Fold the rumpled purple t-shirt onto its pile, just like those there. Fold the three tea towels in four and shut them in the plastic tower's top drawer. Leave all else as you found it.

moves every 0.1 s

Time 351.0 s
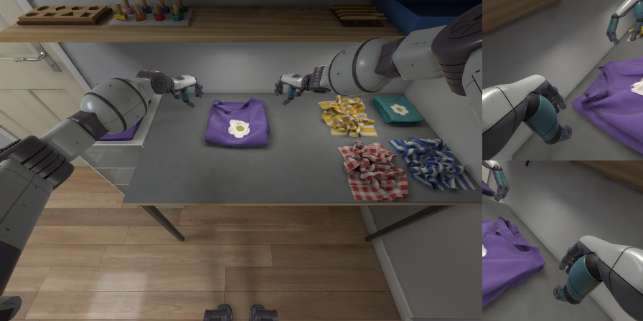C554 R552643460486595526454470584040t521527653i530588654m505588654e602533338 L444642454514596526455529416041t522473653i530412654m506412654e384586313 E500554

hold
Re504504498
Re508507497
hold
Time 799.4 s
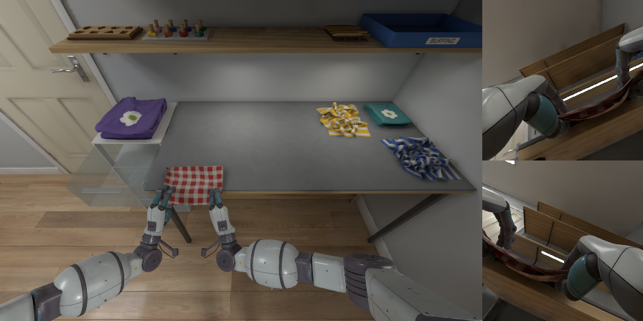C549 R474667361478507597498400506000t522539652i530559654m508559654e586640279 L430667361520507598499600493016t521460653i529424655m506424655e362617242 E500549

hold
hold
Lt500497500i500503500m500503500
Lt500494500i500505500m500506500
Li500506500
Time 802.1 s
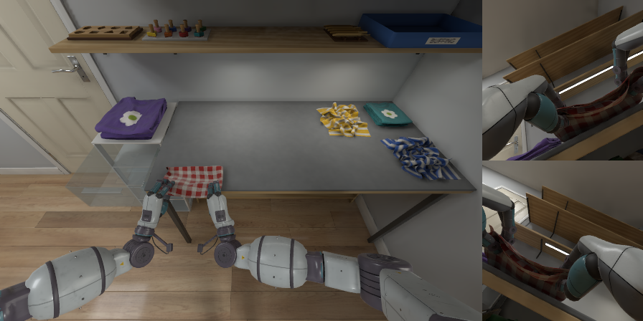C549 R474658363480527594495404526000t522539652i530560654m508558654e594638278 L429656363518527595495596473000t522453654i531434655m508435656e353606239 E500549

R500474506486501497500t503536486i498476488m499490494e514492504 L500474505486501503500
R500473508485500497500 L500474508486501503500
R500474510484500497500t503536485 L499474510485500503500
R500473511484500497500t504537485 L500473511484500503500
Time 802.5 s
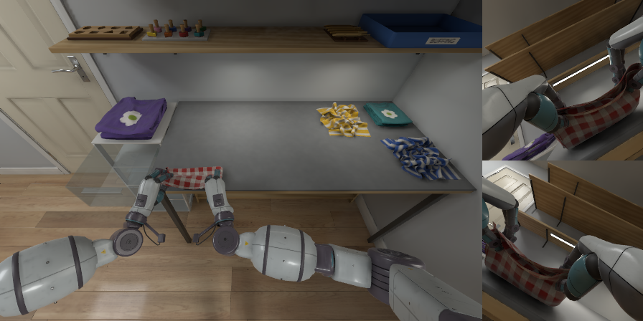C549 R474647367483548586491412547000t522539653i530559654m504557653e599635280 L430646366516548586491588453000t522454654i531434655m507435655e345593238 E500549

R499474511484500497500e504490515 L500473512483501503500
R500474512484499497500 L500474512483501503500
R500473512484499497500 L500474512483500504500
R500474512483500496500 L500474512483500504500
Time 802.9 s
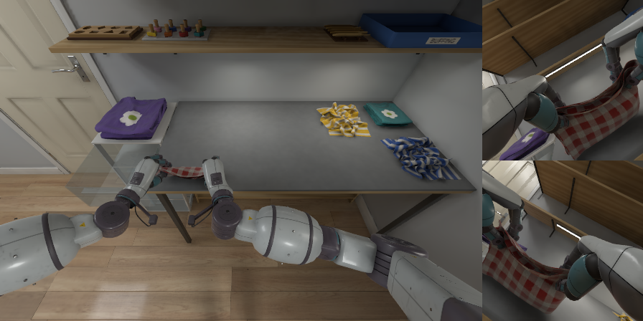C549 R474637371485568572486426566000t522539653i530560654m504557653e600630287 L430636371514568572487573433000t522454654i531434655m507435655e339580241 E500549

R500474512483500496500e493484527 L501474512483500503500
R499477512485500497500e493483527 L500477512484500503500
R499481512486500497500e492484525 L500481512486500503500
R500483512486500497500e491485524 L500483512486500503500
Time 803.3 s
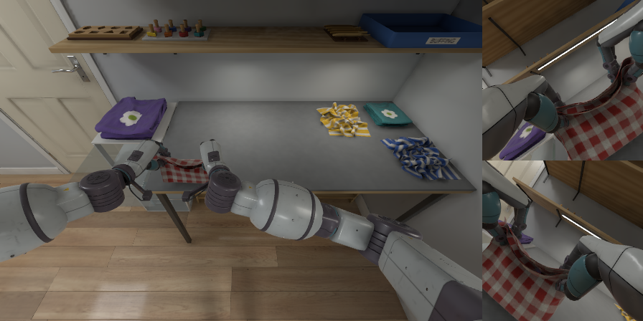C549 R474629375489583555483444581000t522539653i530559654m504557653e596624298 L430628375510582556484557419000t522454654i531434655m507435655e337570247 E500549

R500482512486500497500e490484524 L500482512486500502500
R500482512486500497500e489483523 L501482512486501502500
R500481513487500497500e488482523 L501482512486501503500
R500482513487500497500e488483522 L500483512486500503500
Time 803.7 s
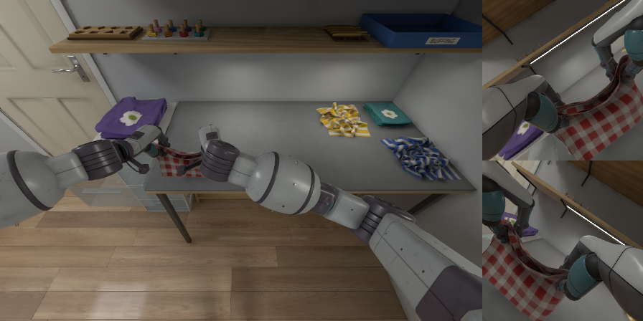C549 R474622380492592538481461590000t522539653i530559654m504557653e592617308 L430621380507592538482539410000t522453654i531434655m507435655e337565256 E500549

R500484512487500498500e487484521 L500484511487500502500
R500489507492500499500 L501489507492500501500
R500496502497500499500
R500500499 L500500499t504461482i498527488m499514492
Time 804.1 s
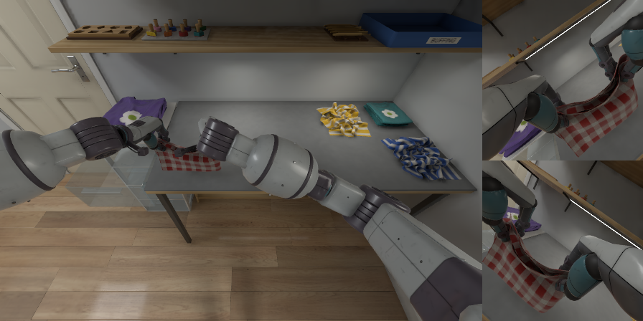C549 R474618382494596529480471594000t522539653i530559654m504557653e589612313 L430617382506595529481530406000t522453654i531434655m507435655e339563261 E500549

Rt503531488i498480490m503493496 L499499499500500500500t503467487i498523491m499512494
Rt502525492i499484493m502495497 Lt502474490i499518493m500510495
Rt501518495i499489495m501497498 Lt502478492i499515494m502508496
Rt501517495 Lt502477492i499515494
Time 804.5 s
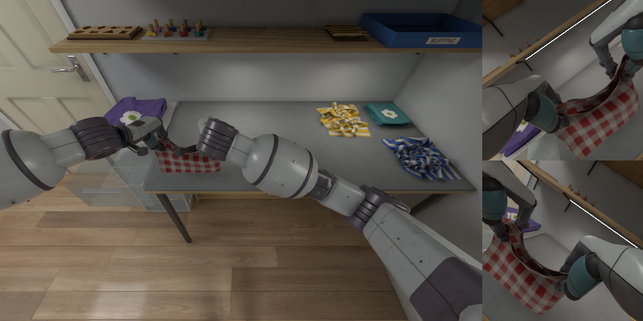C549 R474618382494596529480470593000t522538653i529559653m505558653e589612313 L430617382506595529481530406000t522455654i530434656m506435655e339563261 E500549

hold
hold
Ri499491496 B500501500
B500504500
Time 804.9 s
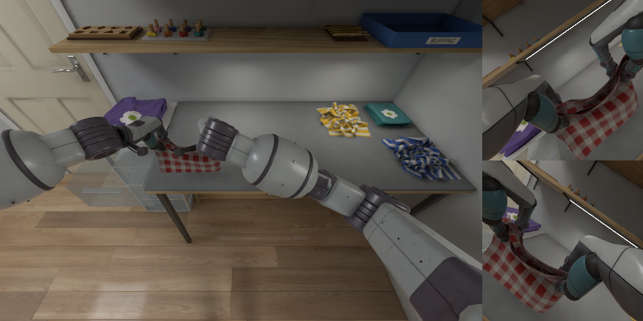C549 R474618382494596529480470593000t522538653i530558653m505559654e588612313 L430617382506595529481530406000t522454654i531434656m506435655e338563261 E500549

L500500500 B500507500
B500511500
B500514500
B500517500
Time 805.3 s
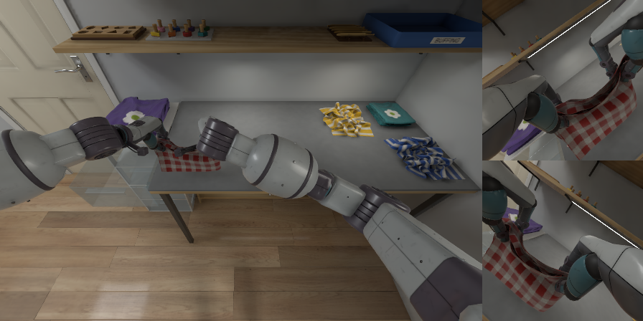C549 R474618382494596529480470593000t522538653i530558653m505559654e589612313 L430617382506595529481530406000t522454654i531434656m506435655e339563261 E500549

B500520500
B500522500
B500525500
B500528500
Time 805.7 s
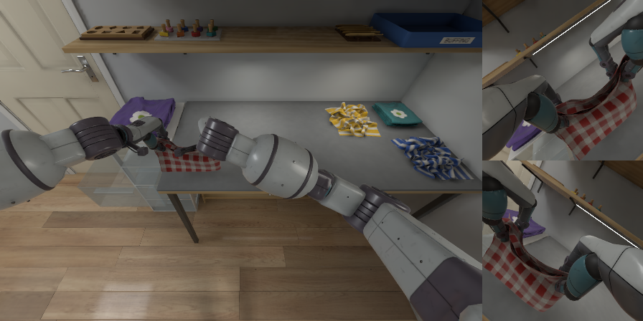C549 R474618382494596529480470593000t522538653i530558653m505559654e590612313 L430617382506595529481530406000t522454654i531434656m506435655e340563261 E500549

B500530500
B500532500
B500534500
B500536500
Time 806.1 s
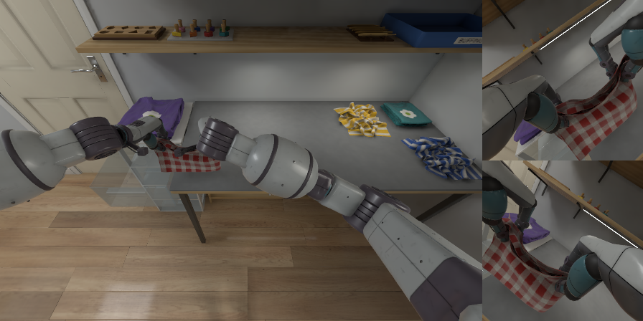C549 R474618382494596529480470593000t522538653i530558653m505559654e590612313 L430617382506595529481530406000t522454654i531434656m506435655e340563261 E500549

B500537500
B500538500
B500539500
B499540500
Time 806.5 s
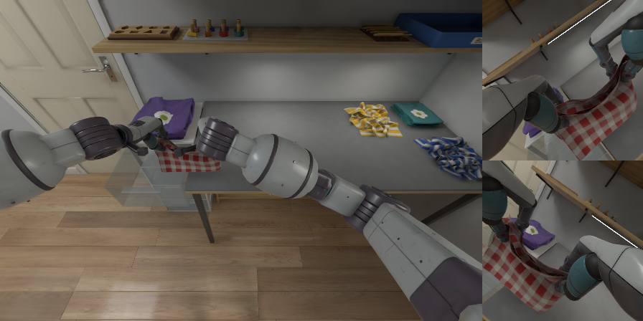C549 R474618382494596529480470593000t522538653i530558653m505559654e591612313 L430617382506595529481530406000t522454654i531434656m506435655e341563261 E500549

B499540501
B500540501
B500540500
B500540500
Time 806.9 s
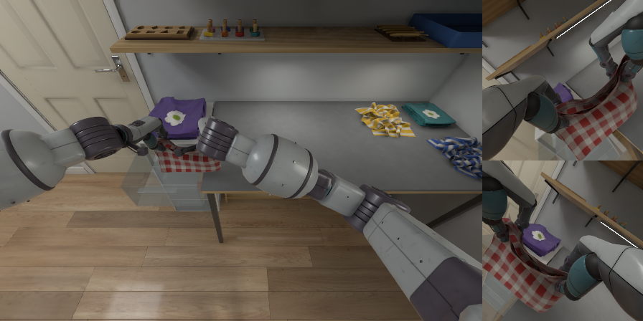C549 R474618382494596529480470593000t522538653i530558653m505559654e591612313 L430617382506595529481530406000t522454654i531434656m506435655e341563261 E500549

B500539500
B500537500
B500536500
B500535500
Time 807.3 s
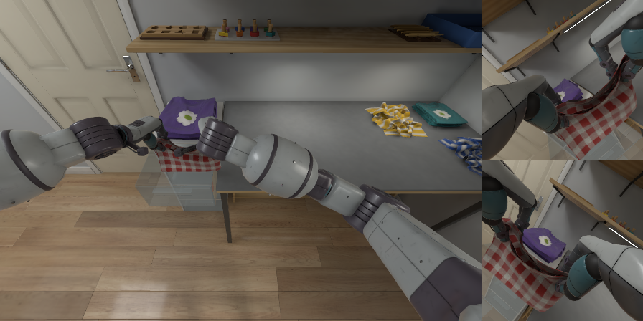C549 R474618382494596529480470593000t522538653i530558653m505559654e591612313 L430617382506595529481530406000t522454654i531434656m506435655e341563261 E500549

B500533500
B500531500
B500529500
B500527500
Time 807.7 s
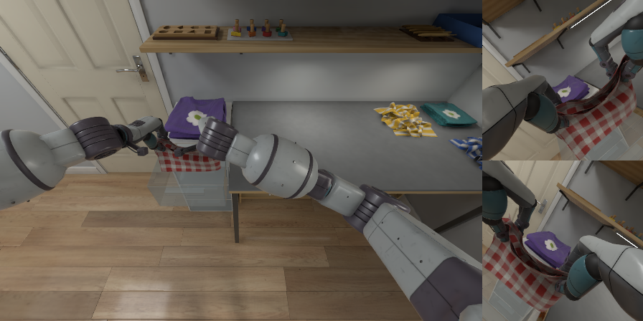C549 R474618382494596529480470593000t522538653i530558653m505559654e590612313 L430617382506595529481530406000t522454654i531434656m506435655e340563261 E500549

B500524500
B500521500
B500518500
B500516500
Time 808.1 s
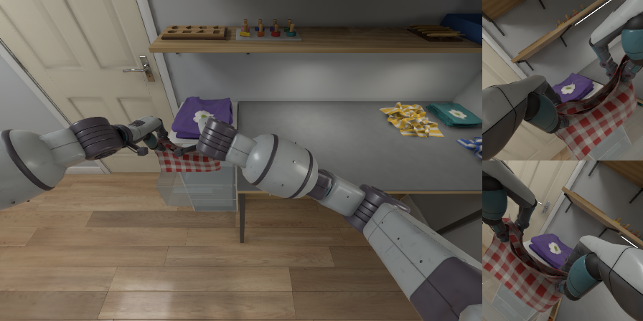C549 R474618382494596529480470593000t522538653i530558653m505559654e590612313 L430617382506595529481530406000t522454654i531434656m506435655e340563261 E500549

B500513500
B500509500
B500505500
hold
